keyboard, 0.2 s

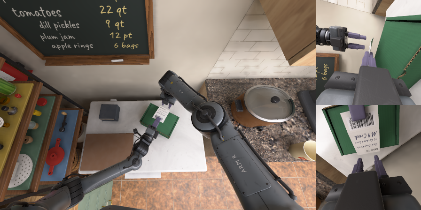R 59 814 320, -6 99 -10, -88 0 48, 35. L 3 817 219, 47 20 86, -10 98 -18, 0. Base. Camera 1828, 0 93 36, 100 0 0

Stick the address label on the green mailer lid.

L> a4 f20 s9
